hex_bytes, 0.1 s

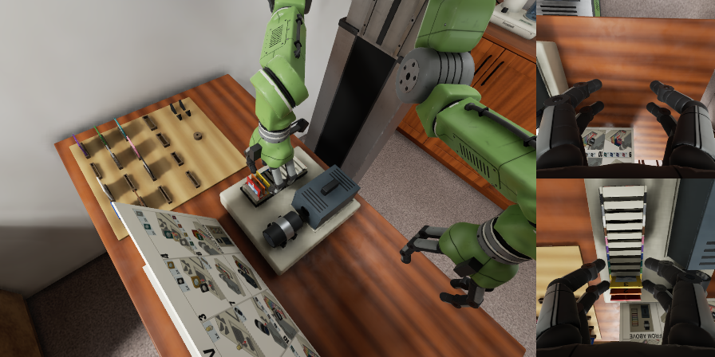R 42 520 350, 1 100 1, 63 0 -78, 54, tips 19 -36 146, 18 35 146, -18 33 146, -18 -33 146. L 339 472 123, 0 100 1, 62 0 -78, 67, tips 18 41 146, 18 -41 146, -18 -41 146, -18 41 146. Base. Camera 623, 7 83 55, 100 -8 0

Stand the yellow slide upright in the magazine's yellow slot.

7F68027C1800800800880800800800800800800800800800800800800800800800800800800780800800800800800800800800800800800800800800800
